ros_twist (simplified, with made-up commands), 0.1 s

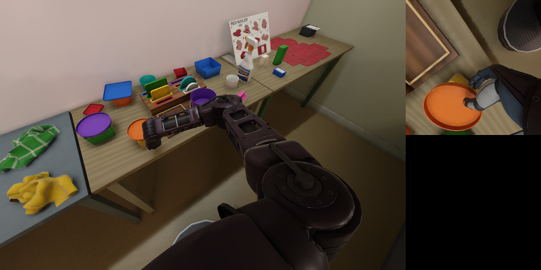R 588 -83 68, 89 16 -42, -42 -8 -91, 28, tips 13 19 104, 20 60 105, 6 60 105, -8 34 55, -18 33 50. Base. Head -36 53. Camera 111 -45 628, 48 -35 -80, -59 -81 0

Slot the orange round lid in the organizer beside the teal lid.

twist: {linear: {x: 0.000, y: 0.000, z: 0.000}, angular: {x: 0.00, y: 0.00, z: 0.00}}
gripper: {position: 0.022}
thumb: {thumb_x: -0.001, thumb_y: 0.052, thumb_z: 0.000}
index: {index_x: 0.000, index_y: -0.049, index_z: -0.004}
middle: {middle_x: 0.000, middle_y: -0.036, middle_z: -0.001}
ring: {ring_x: 0.000, ring_y: 0.000, ring_z: 0.000}
little: {little_x: 0.000, little_y: 0.000, little_z: 0.000}
cmd_vel: {linear: {x: 0.000, y: 0.000}, angular: {z: 0.00}}
head: {pan: 0.00, tilt: 0.00}
